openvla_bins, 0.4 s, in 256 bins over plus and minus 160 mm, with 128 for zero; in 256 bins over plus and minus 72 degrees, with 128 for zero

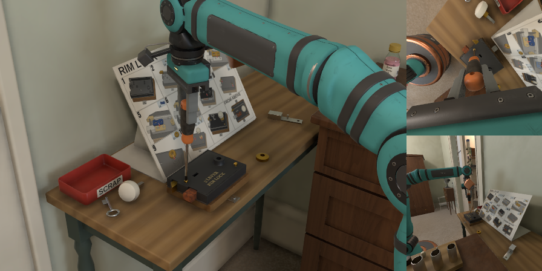R -33 -46 1086, -1 87 50, -42 -45 79, 31. Base. Camera 725, 1 -87 -50

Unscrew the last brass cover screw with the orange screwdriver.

126 127 130 129 56 87 53 128 128 128
